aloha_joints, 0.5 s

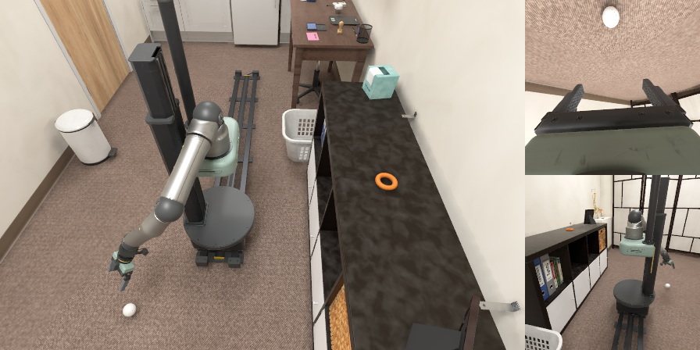R joints 104 107 -43 77 -16 -35 72, -411 -416 350, -46 -42 -78, 68 -74 0, 110. Torso joints 384. Base. Camera 249 -884 1603, 0 65 -76, 100 0 0
[1.821, 1.861, -0.746, 1.339, -0.281, -0.610, 1.263, 1.00, 0.384, 0.000, 0.000, 0.000]

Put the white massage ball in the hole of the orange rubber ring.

[1.820, 1.849, -0.744, 1.354, -0.287, -0.615, 1.260, 1.00, 0.335, 0.000, 0.000, 0.000]
